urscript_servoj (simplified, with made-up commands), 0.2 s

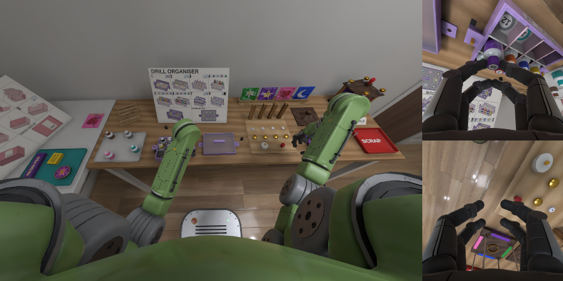R joints 35 -22 95 44 111 158 48, 408 -424 119, 0 0 -100, 88 48 0, 26, tips 18 -21 146, 18 21 147, -18 21 147, -18 -21 147. L joints -23 -45 85 74 15 -115 -5, 476 137 85, 43 25 -87, -50 87 0, 15, tips 18 16 146, 18 -14 146, -18 -6 143, -18 5 142. Torso joints 653. Base. Camera 101 -2 685, 53 -1 -85, -2 -100 0
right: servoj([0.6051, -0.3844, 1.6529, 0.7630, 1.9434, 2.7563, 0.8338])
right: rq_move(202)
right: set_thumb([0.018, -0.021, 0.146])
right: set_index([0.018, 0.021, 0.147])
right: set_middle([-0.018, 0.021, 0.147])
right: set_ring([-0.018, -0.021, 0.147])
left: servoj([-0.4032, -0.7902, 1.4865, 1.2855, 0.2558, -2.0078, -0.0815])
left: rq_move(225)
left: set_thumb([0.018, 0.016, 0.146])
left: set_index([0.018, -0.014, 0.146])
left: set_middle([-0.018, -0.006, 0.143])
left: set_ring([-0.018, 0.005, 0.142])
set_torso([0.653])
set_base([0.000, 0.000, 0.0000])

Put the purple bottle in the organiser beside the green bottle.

right: set_thumb([0.018, -0.021, 0.147])
right: set_index([0.018, 0.022, 0.147])
right: set_middle([-0.018, 0.022, 0.147])
left: servoj([-0.4045, -0.7893, 1.4739, 1.2843, 0.2471, -1.9900, -0.0848])
left: rq_move(255)
left: set_thumb([0.018, 0.000, 0.139])
left: set_index([0.018, 0.009, 0.135])
left: set_middle([-0.018, 0.006, 0.136])
left: set_ring([-0.018, -0.006, 0.136])
set_base([0.000, 0.000, -0.0001])
